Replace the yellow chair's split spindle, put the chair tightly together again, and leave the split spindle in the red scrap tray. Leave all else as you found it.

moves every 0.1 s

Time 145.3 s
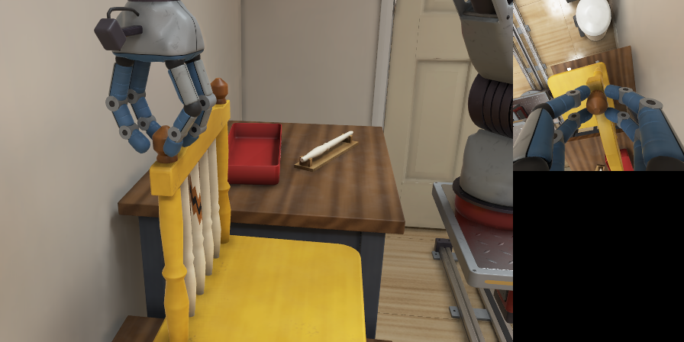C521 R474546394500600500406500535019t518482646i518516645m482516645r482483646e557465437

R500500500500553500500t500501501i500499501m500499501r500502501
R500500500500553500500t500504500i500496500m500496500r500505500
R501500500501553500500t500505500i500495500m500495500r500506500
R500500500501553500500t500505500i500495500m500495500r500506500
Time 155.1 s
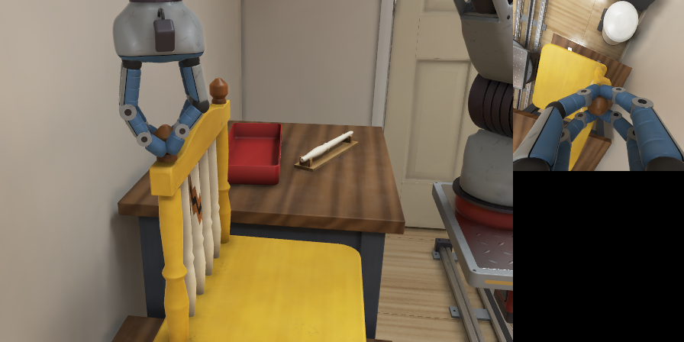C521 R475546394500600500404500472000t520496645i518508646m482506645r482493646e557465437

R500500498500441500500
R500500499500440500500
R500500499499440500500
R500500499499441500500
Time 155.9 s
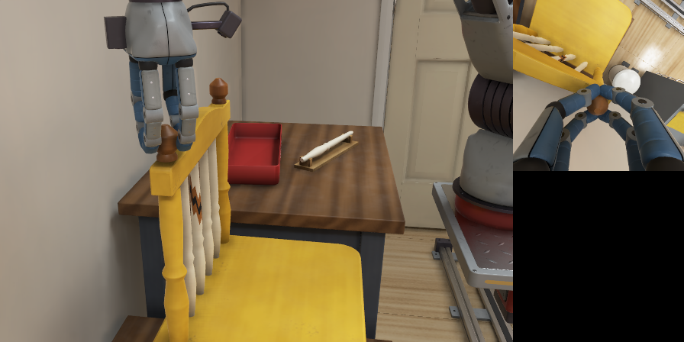C521 R475546393500600500547500412000t521496645i518508646m482504645r482493646e557465437

R500500500500441500500
R499500500500442500500
R499500500500442500500
R499500500499441501500
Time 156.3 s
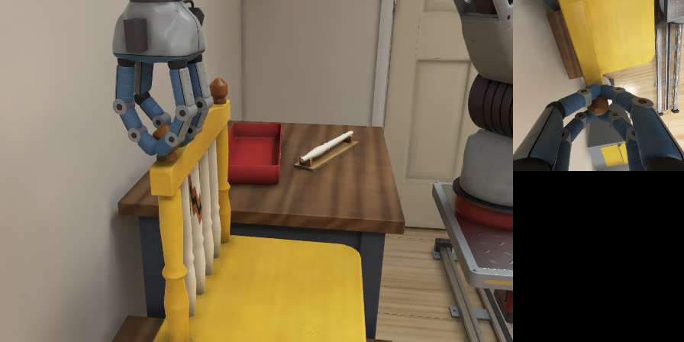C521 R475546393500600501594500466000t521497645i518508646m482504645r482493645e557465437

R499500500499445501500m500482490
R499500499500465500500t499505497i500486493m500490494r500513494
Rt499493500i500500498m500504499r500498499
Rt499484502i500511500m500514501r500488501
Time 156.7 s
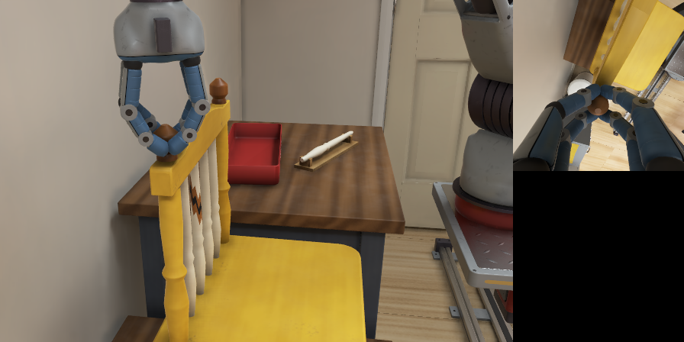C521 R475546393500600501596499527000t521496644i518509646m482506645r482493645e557465437

Rt499483503i500512501m500516502r500485502
R499499500t498485502i500512501m500516502r500485502
Rt498495500m500507501r500494500
R500500501500504500500t499500500i500501500m500501500r500499500
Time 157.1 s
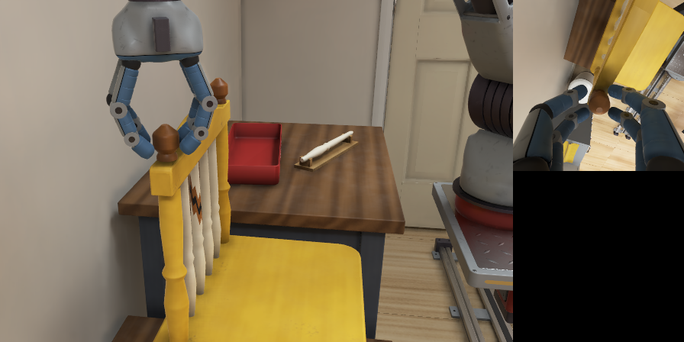C521 R475546393500600500596500527027t519478647i518521646m482522646r482478647e557465437

R500500500500523500500
R500500500500544500500
R500500500500556500500t500501500m500499500r500501500
R500500500500559500500
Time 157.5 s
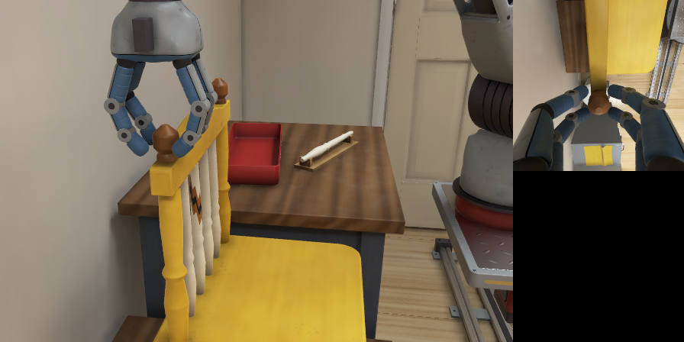C521 R475546393500600500599500486026t518479647i518521646m482521646r482479647e557465437

R500500500500559500500
R500500500500559500500
R500500500500558500500
R500500500500558500500
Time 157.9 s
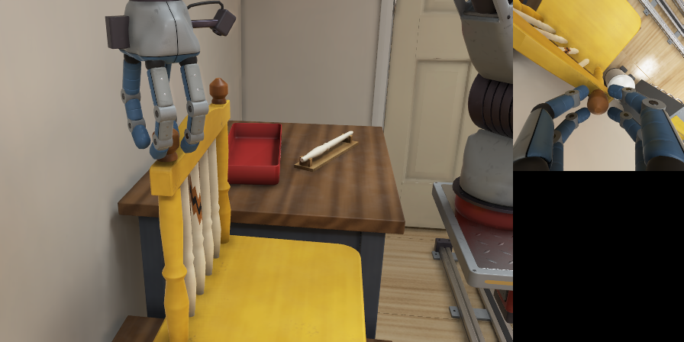C521 R475546393500600500547500412025t518480647i518521646m482521646r482479647e557464437

R500500500500559500500
R500500500500559500500
R500500500500559500500
R500500500500559499500
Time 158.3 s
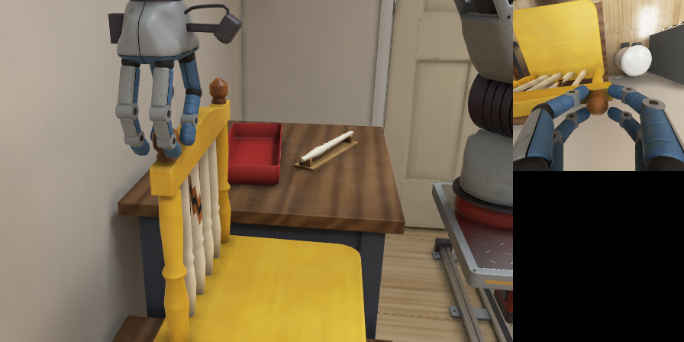C521 R475546393499600500466500406025t518480647i518521646m482521646r482479647e557464437

R500500500500558499500
R500501500500558500500
R500500500500559500500
R500500500500559500500
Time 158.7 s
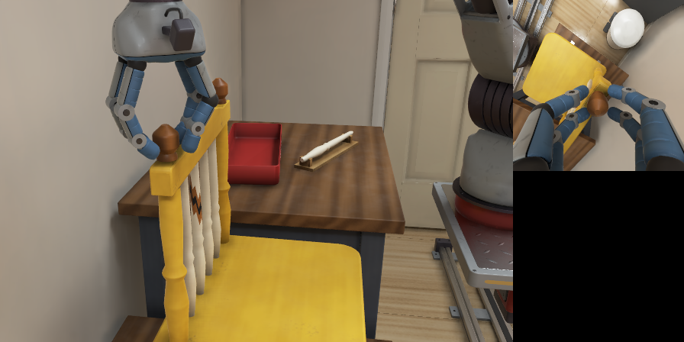C521 R475546393500600500407500462025t518480647i518521646m482521646r482479647e557465437

R500500500500559500500
R500500500500558500500
R500500500500558500500
R500500500500559500500t500502500i500499500m500499500r500502500
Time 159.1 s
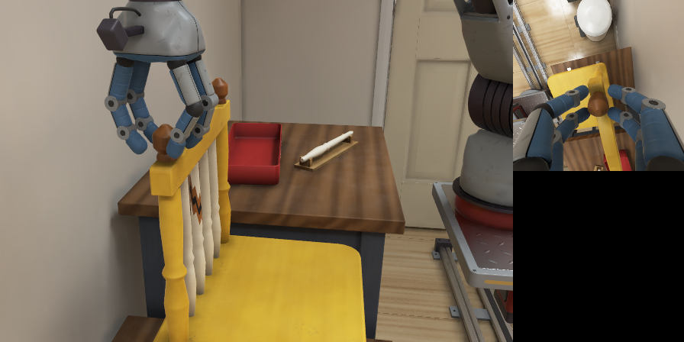C521 R475546393500600500410500543025t518480647i518521646m482521646r482479647e557465437

R500500500500559500500t500506500i500496500m500495500r500505500
R500500500500559500500i500496500r500505500
R500500500500558500500t500506500i500495500m500495500r500505500
R500500500500558500500t500506500i500495500m500495500r500505500
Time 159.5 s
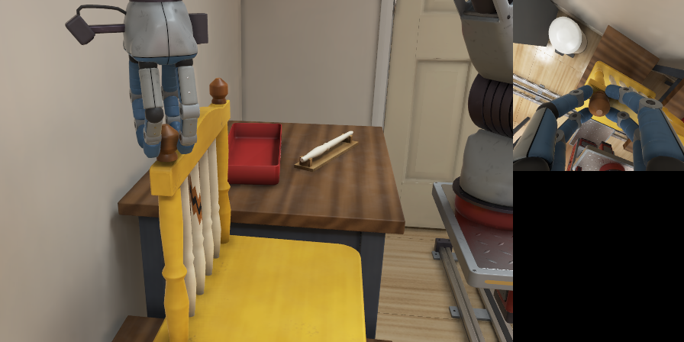C521 R475546393500600500472500596015t518486647i518517646m482516646r482484647e557464437

R500500500500559500500t500506500i500495500m500495500r500505500
R500500500500559500500t500506500i500495500m500499500r500505500
R500500500500559499500t500506500i500495500m500501500r500506500
R500500500500555499500t500500499i500498500r500506499
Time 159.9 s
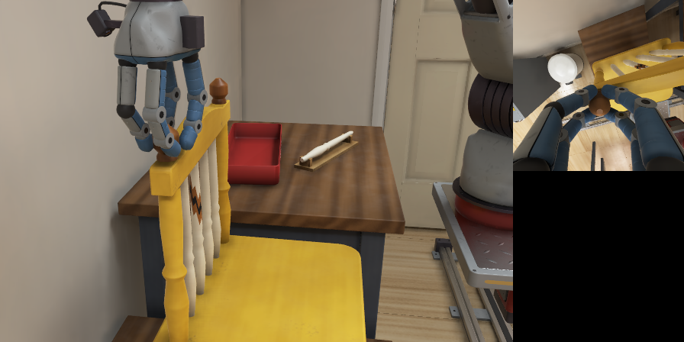C521 R474546393500600500552500585004t518492648i518512647m482515647r482490647e557464437

R501500500500535500500t500506497i500493497m500490497r500507497
R501500500501509500500t500512494i500485493m500481493r500515492
R501500500500478500500t500517491i500479488m500476488r500521487
R500500499500455500500t499515492i500479489m500478489r500521488
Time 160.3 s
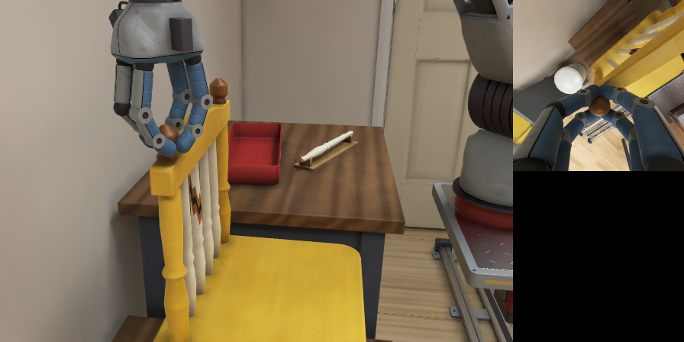C521 R475547393500600500567500574000t520496645i518509645m482509645r482494645e557465437

R500499500500444500500t499512494i500482491m500482491r500518491
R500499500500441500500t499510496i500484493m500485494r500515493
R500499500500441500500t499511494i500482491m500483492r500517491
R499499500500441500500t499513493i500479489m500481490r500520489
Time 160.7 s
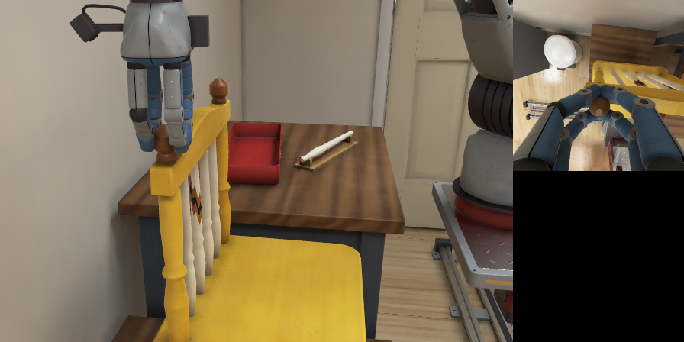C521 R475546393500600501492499600000t520497645i518509646m482508645r482493645e557465437

R499499499500441500500
R499499499499441500500m500481490
R499499499499441500500
R499499499499441500500
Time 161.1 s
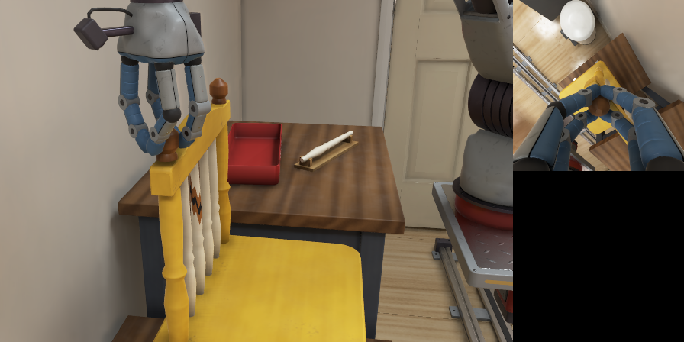C521 R475546393500600500421500561000t520497645i518509645m482507645r482493645e557464437

R499499499500441500500
R499499499500441500500
R499499499500441500500
R499499499499442500500
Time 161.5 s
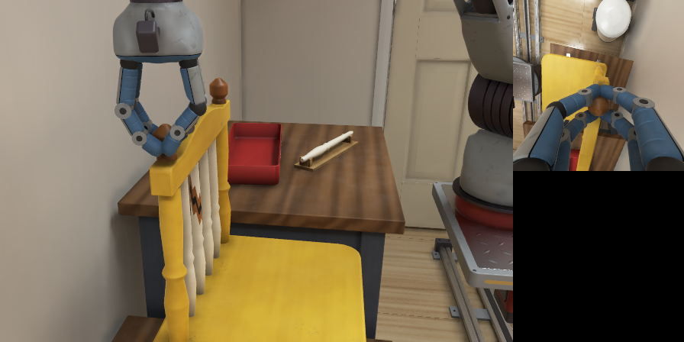C521 R475546394500600501402500481000t520497645i518508645m482507645r482493645e557465437

R499499499499442500500
R499499498499441500500
R499499498500441501500
R500499498500441501500
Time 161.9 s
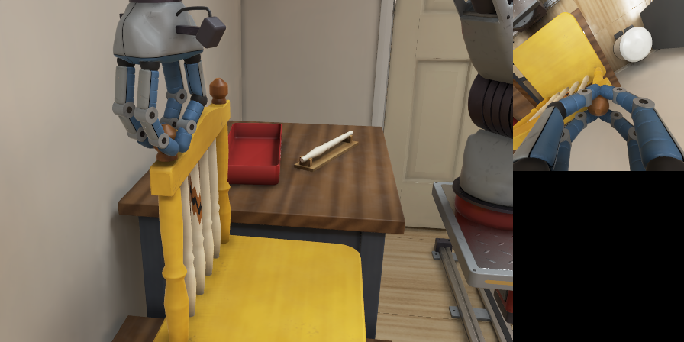C521 R475546393500600500448500415000t520497645i518508645m482505645r482494645e557465437

R500499499500441500500
R500499499500441500500
R500499499500441500500
R500499499500441500500
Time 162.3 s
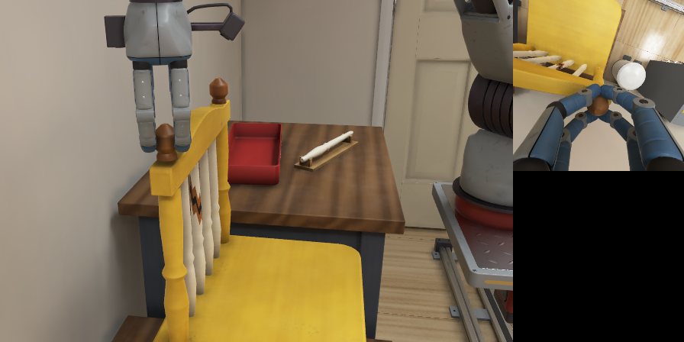C521 R475546393500600500528500404000t521497645i518508645m482505644r482494645e557465437

R500499499500441500500
R500499500500442500500
R500499500500442500500
R499499500499441500500
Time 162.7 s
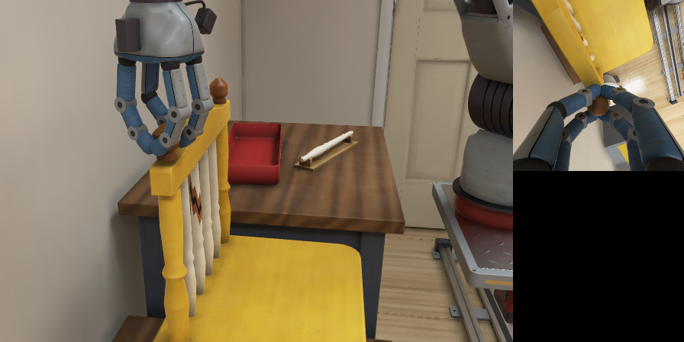C521 R475546393500600501590500456000t521497645i518509645m482505645r482494645e557465437

R499499499499441500500
R499499499500445500500i500480490r500519490
R499499499500465501500t498505497i500487494m500490495r500512494
Rt499492500i500500498m500504499r500497499
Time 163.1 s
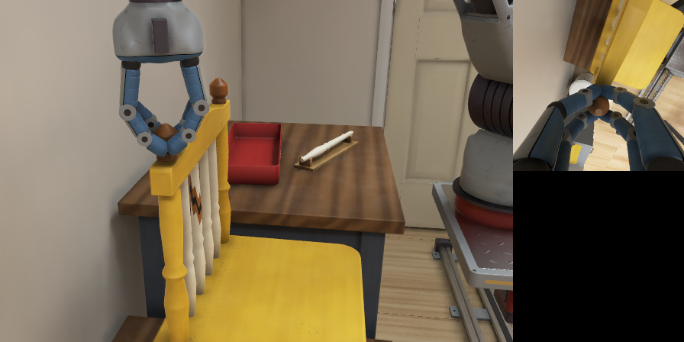C521 R475546393500600501597500526000t521498645i518509646m482506645r482494645e557465437

Rt499483502i500510501m500513502r500487502
Rt499482502i500512501m500515502r500485502
R500500500t498486502i500511502m500514503r500486502
Rt499496501i500506501m500506501r500494501
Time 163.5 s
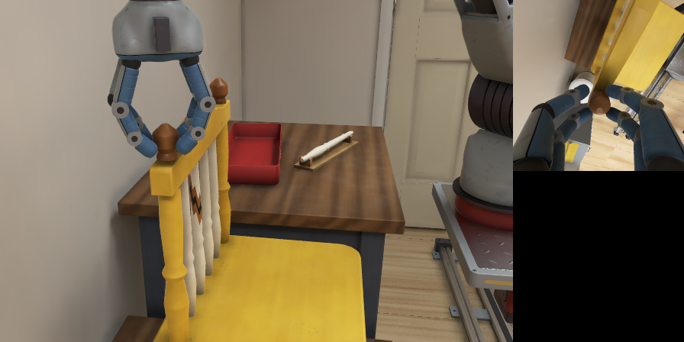C521 R474546393500600500596500527022t520481647i518519646m482518646r482482647e557464437

R500500500500504500500t499500500i500501500m500501500r500499500
R500500500500523500500i500499500
R500500500500544500500
R500500500500556500500t500501500i500499500m500499500
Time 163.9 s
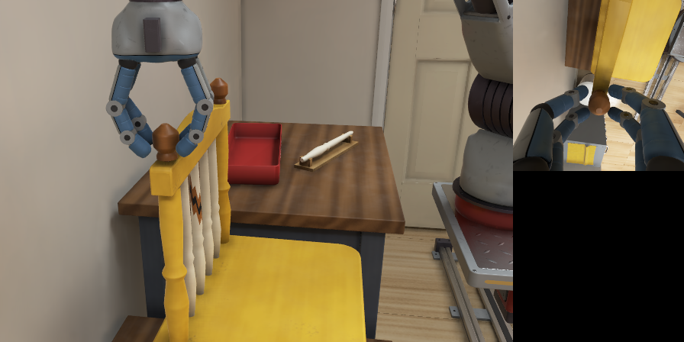C521 R475546393500600500600500496026t518479647i518521647m482521647r482479647e557464437

R500500500500559499500
R500500500500559499500
R500500500500559500500
R501500500500558500500
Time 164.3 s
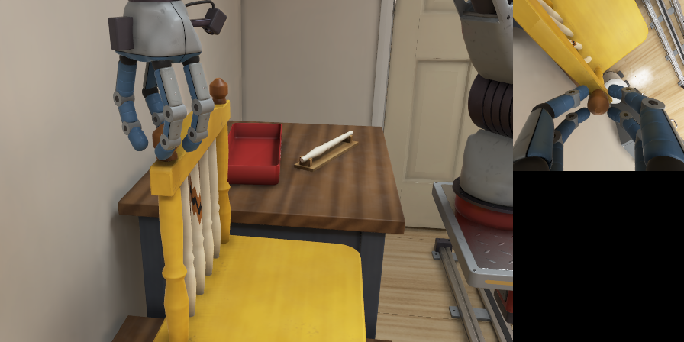C521 R475546393500600500564500423025t518480647i518521647m482521647r482479647e557465437

R500500500500558500500
R500500500500559500500
R500500500500559500500
R500500500500559500500
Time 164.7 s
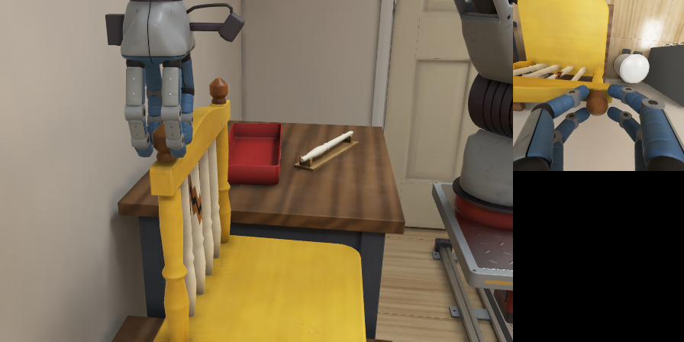C521 R475546393500600500497500400025t518480647i518521647m482521647r482479647e557464437

R500500500500559499500
R500500500500558499500
R500500500500558500500
R500500500500559500500
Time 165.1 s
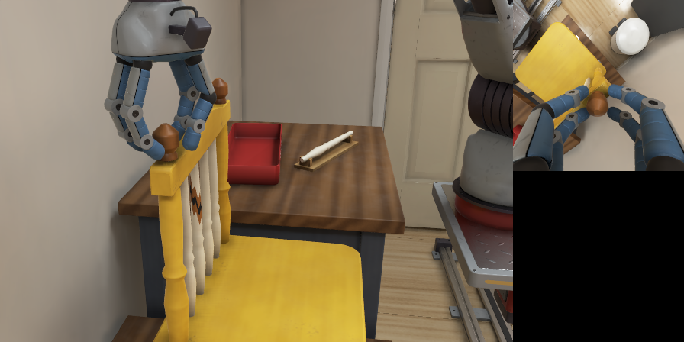C521 R475546393500600500417500444025t518480647i518521647m482521647r482479647e557465437

R500500500500559500500
R500501501500559500500
R500500500500558500500
R500500500500558500500
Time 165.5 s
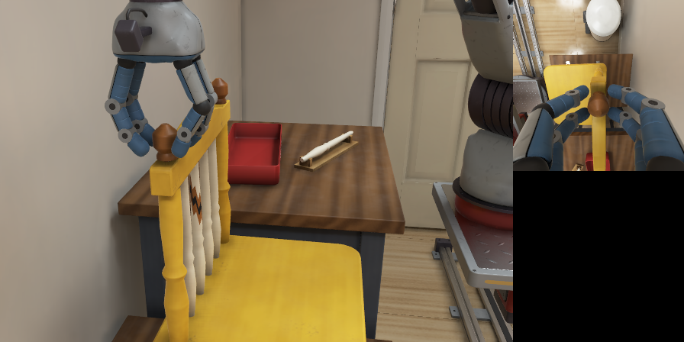C521 R475546393500600500403500524025t518480647i518521647m482521647r482479647e557464437

R500500500500559500500t500502500i500498500m500498500r500502500
R500500500500559500500t500506500i500495500m500495500r500505500
R500500500500559500500i500495500m500495500r500505500
R500500500500559500500t500506500i500495500m500495500r500506500
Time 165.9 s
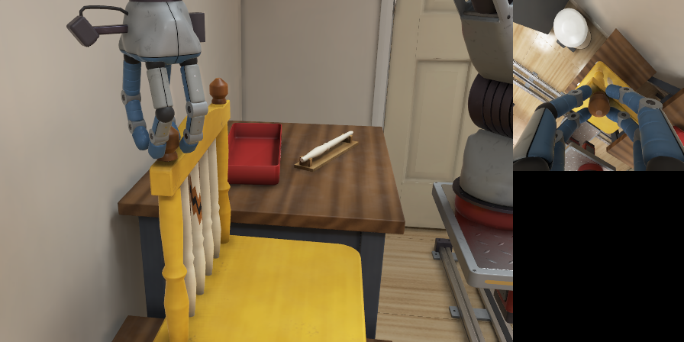C521 R475546393500600500453500588016t518485647i518517647m482517647r482483647e557464437

R500500500500558500500t500506500i500495500m500495500r500506500
R500500500500558500500t500505500i500495500m500494500r500506500
R500500500500559499500t500506500i500494500m500499500r500506500
R500500500500559499500t500503500i500494500r500506500
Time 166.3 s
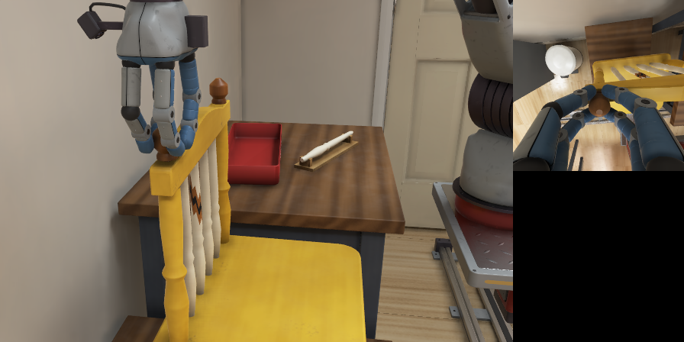C521 R475546393500600500533500594005t518490647i518512647m482513647r482489647e557464437

R500500500500555500500t500500499i500494499r500501499
R501500500501535500500i500493499
R501500499500509500500t500506498i500494497m500493497r500506497
R500500499500479500500t500510497i500490495m500488496r500512496
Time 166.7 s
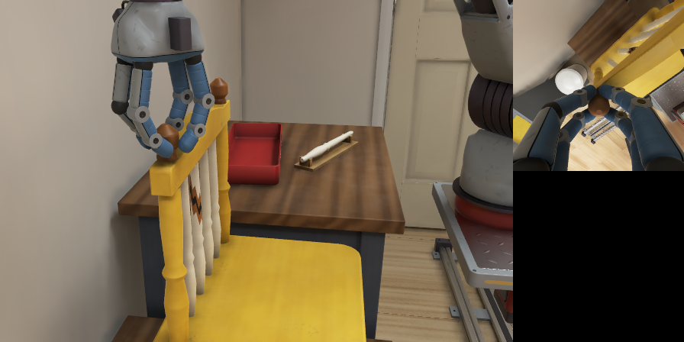C521 R475546394500600500575500566003t519490647i518509647m482514647r482489647e557464437

R500499499500456500500t500512496i500486493m500485494r500516494
R500499499500445500500
R500499499500443500500t499508496i500487494m500489495r500513494
R500499500500443500500t499508496i500485493m500488495r500514494
